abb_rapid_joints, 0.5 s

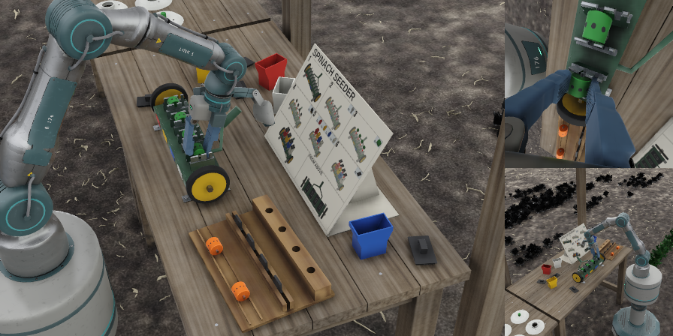R joints 10 27 102 4 69 101, 491 -59 108, -29 12 -95, 88 -36 -31, 30. Torso joints 115. Base. Camera -283 -1196 1196, 48 59 -64, 75 -66 -5
MoveAbsJ [9.5,26.6,101.6,4.4,69.4,100.7], vmax, fine, tool0;
g_MoveTo 30.5;
Set_torso [114.7];
Set_base [0.0,0.0,0.0];

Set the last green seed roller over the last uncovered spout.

MoveAbsJ [9.5,26.9,101.6,4.4,69.2,100.7], vmax, fine, tool0;
g_MoveTo 41.5;
Set_base [0.1,0.2,0.0];
